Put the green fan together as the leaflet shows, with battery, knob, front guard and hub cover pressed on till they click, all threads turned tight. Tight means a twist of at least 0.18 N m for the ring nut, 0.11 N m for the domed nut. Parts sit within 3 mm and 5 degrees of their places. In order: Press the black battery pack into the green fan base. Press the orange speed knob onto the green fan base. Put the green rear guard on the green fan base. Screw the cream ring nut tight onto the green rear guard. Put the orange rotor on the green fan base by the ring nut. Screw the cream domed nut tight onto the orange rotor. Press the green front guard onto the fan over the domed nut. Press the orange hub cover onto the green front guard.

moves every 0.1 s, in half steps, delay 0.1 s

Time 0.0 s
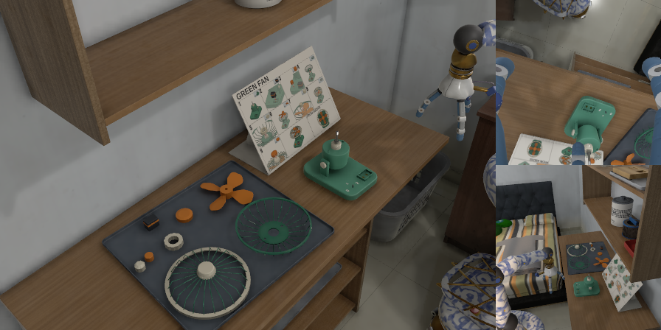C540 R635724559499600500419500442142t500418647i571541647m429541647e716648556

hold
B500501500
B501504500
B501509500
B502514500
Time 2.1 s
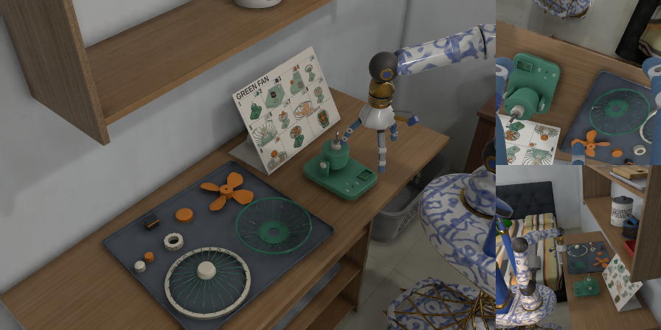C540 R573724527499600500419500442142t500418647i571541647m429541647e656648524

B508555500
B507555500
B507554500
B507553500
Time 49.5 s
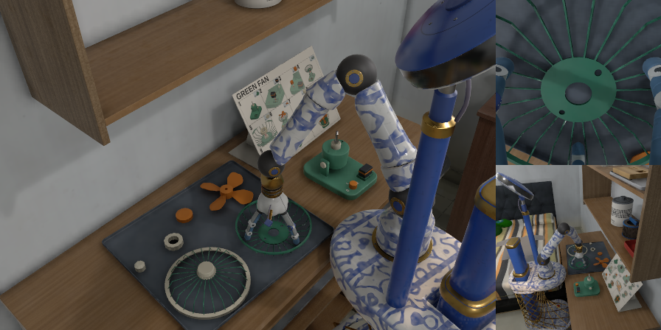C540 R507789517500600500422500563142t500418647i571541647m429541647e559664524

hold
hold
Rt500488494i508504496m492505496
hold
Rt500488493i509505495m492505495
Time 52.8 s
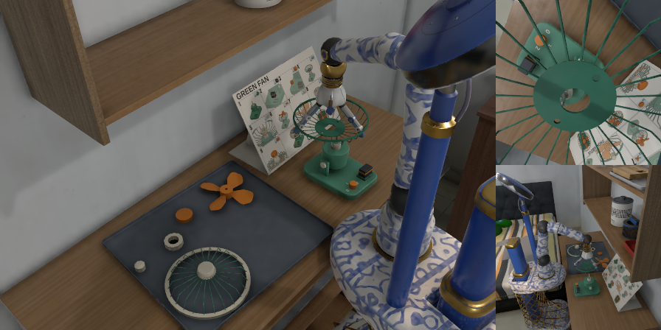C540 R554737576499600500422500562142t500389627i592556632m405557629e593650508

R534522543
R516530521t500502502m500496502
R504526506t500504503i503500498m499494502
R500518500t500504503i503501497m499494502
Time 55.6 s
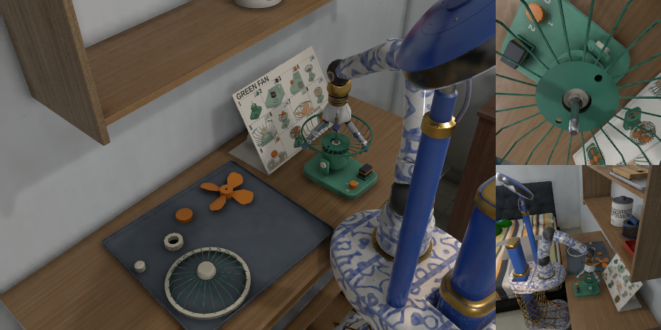C540 R560761585501600500422501563142t500392629i595555629m405555629e598657525

R500516500i500499501m500499501
R500514500t500499500m501498503
R500508500i499498502m501497503
hold
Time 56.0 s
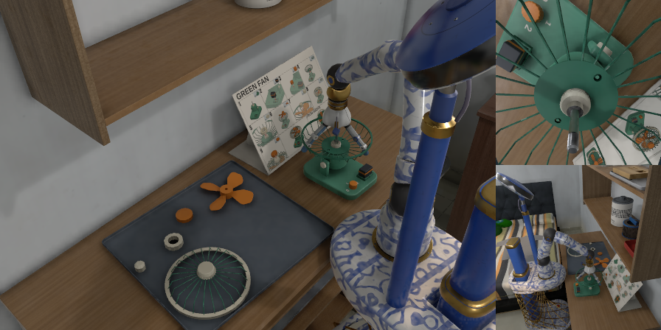C540 R560764585501600500422501563142t500391628i595555630m405554630e598658527

Rt500499499m498500498
Ri500501499m498502497
Rt500505505i496499503m502500502
Rt500509507i492496506m508497506
Rt500510508i492496506m508497506
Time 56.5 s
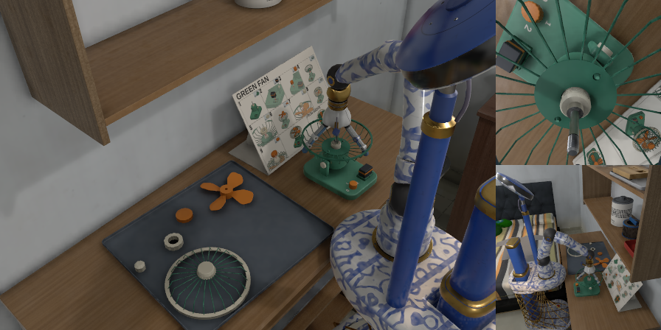C540 R560764585501600500422501563142t500392630i592553632m406554631e598658527

R500500500i492496506m508496506
Ri493496505m508496506
Rm508495506
Ri494497504m508495505
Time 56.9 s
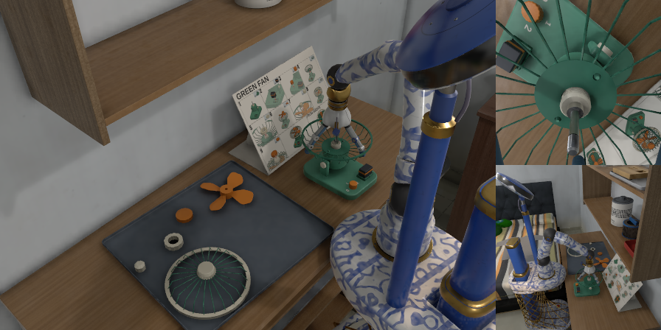C540 R560764585501600500422501563142t500401637i583548639m416549639e598658527

Ri495497504
Ri495497503
Ri495498503m504499502
Ri494497504
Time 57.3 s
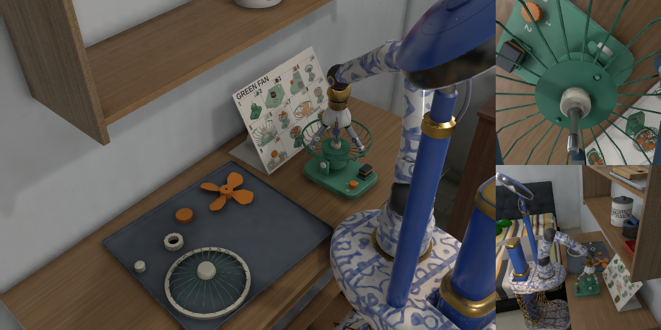C540 R560764585501600500422501563142t500401637i578545643m422544643e598658527

Ri496499503
hold
R500498500t500518509i493496502m507496503
R500486500t500525510i489494502m512493503
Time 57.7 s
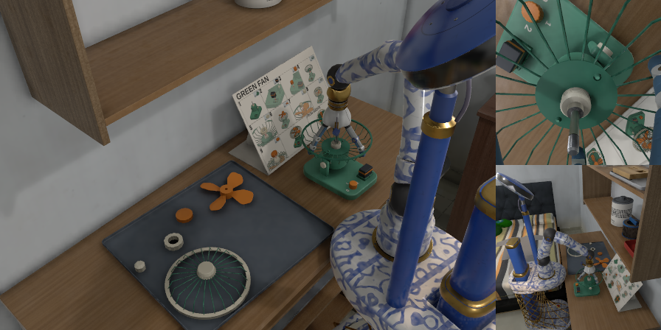C540 R560764585501600500422501563142t500401637i575543645m424544644e598658527

R498468500t500526508i487493501m514492502
R498446500i490495500m512494501
R494432496t500508500i491495499m510495499
R475434484500496500500t500504500i491495500m510495500
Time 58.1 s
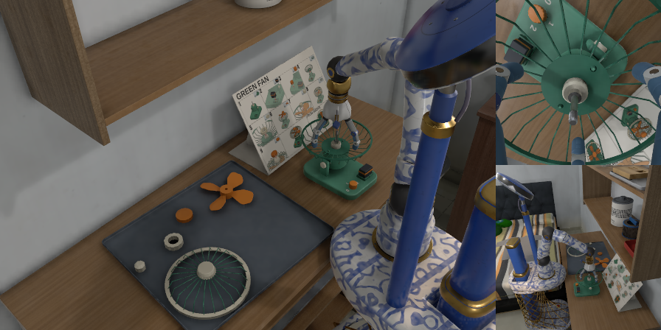C540 R560755585501600500422500563124t500429647i561535647m439535647e597656524

R447446468500490500500t500503500i490495500m510494500e488488473
R418466450500482500500t500504500i490494500m511494500e483494483
R399482438500474500500t500506500i490494500m510494500
R386494433498470500500t500509500i490494500m510494500
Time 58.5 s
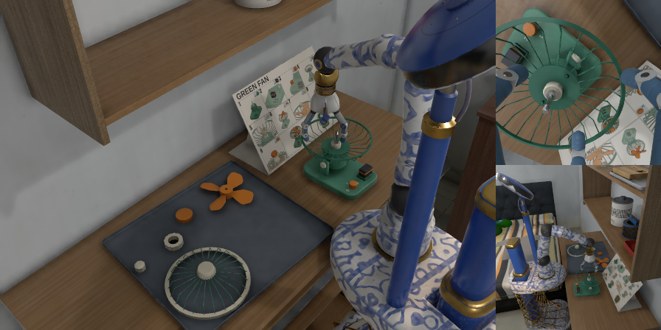C540 R546746576501600501416500555103t500434647i549529647m451528647e594653517

R384504431498468500500t500510500i490494500m509494500
R386512433498468500500t500510500i496498500m504497500
R386516431498468502500t500510500i496498500m504498500
R386520431500466502500t500509500i497498500
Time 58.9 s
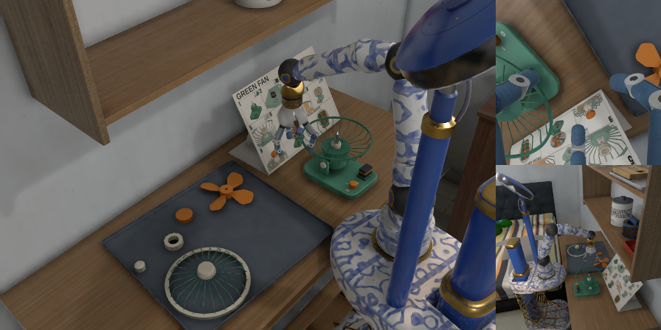C540 R521747562502600500406501533082t500445647i540523647m460523647e586655521

R388522433500466502500t500509500m502499500
R388524433500468502500t500501499i496498499m504498499e431538540
R386526433500468502500t500505499i491495498m509495498
R386530433498468502500t500501500i499500500m501499500
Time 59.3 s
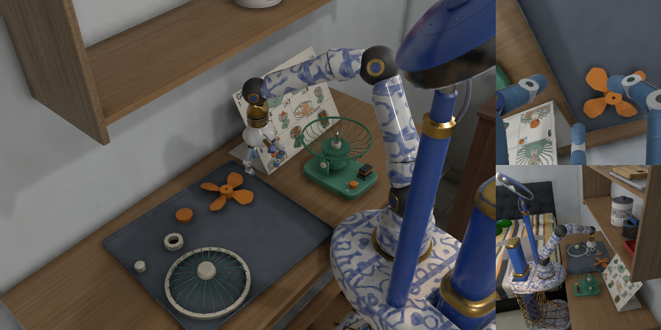C540 R496752547501600501400501509072t500453646i537521646m463521646e573662529

R388532433498468502500t500506500i496498500m504498500
R390534435500468502500t500501501i505503501m495503501
R388536435500468502500
R388540435500468504500t500499500i504502500
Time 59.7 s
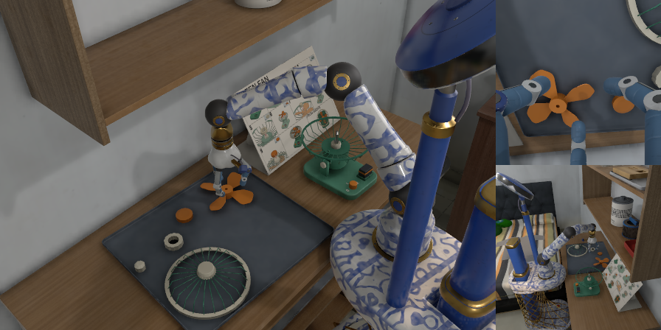C540 R472759533501600500401501485066t500457647i535520646m465520646e552673532

R390544435500470504500m498501500
R390548435500472504500
R393552438500474502500
R405554447500480502500
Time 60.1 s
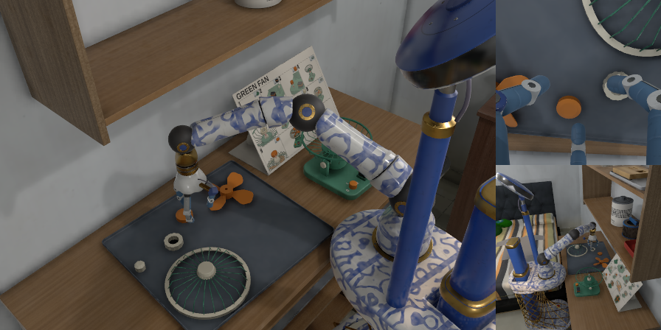C540 R448769518501600500407501464071t500457647i538522646m462522646e530691524

R422556456500486504500
R450550472
R473542488502498504500
R490530499
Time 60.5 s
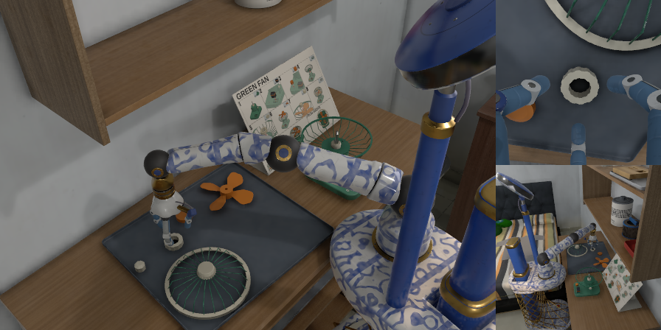C540 R434780510501600499410501456071t500457646i538522646m462522646e515712509

R496518502
R498508502
hold
hold
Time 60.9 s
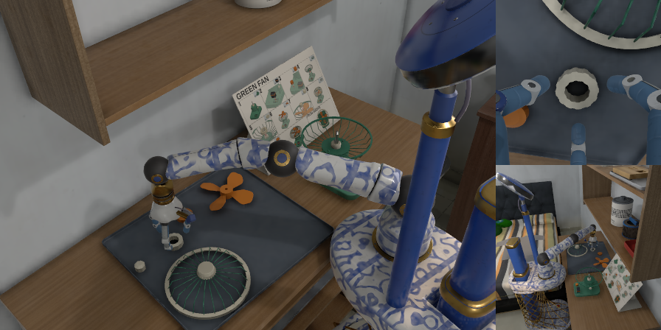C540 R433784510500600500410500456071t500457646i538522646m462522646e514715508

hold
hold
R500508502500494500500
R502518502500488500500
R502524502500488500500
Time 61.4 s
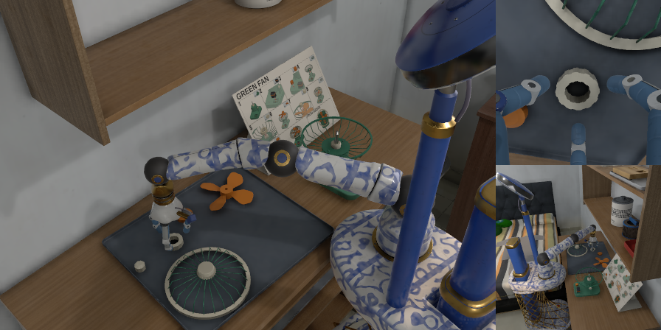C540 R433785510500600500412500453071t500457646i538522646m462522646e514715508

R500526502500492500500
R500522502500494500500
R500514502
hold
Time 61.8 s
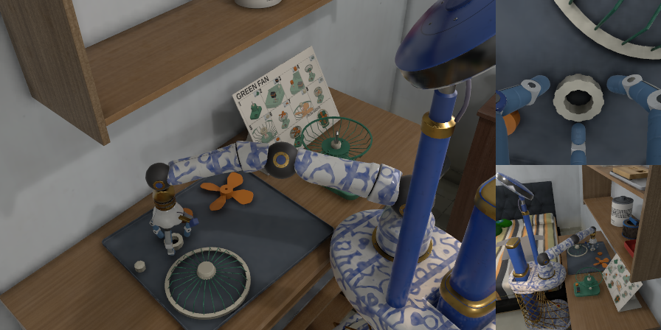C540 R433790510500600500415500448071t500457646i538522646m462522646e514717509

R500500500
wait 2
Rt500505500i495497500m505497500
Rt500510500i491495500m509495500
Rt500504500i496497500m504497500
